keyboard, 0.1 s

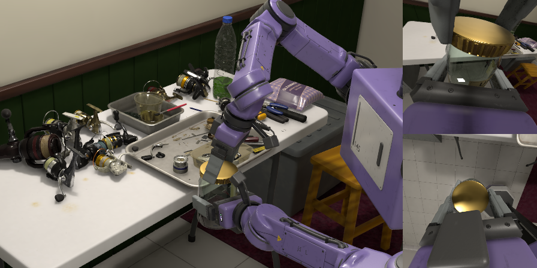R 72 757 1269, -25 96 11, 43 1 90, 83. L 70 839 1274, -47 24 85, 88 0 48, 88. Camera 998, 2 47 88, 100 -4 0

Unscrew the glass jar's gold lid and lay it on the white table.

R> d1 q10 x10 L> x10
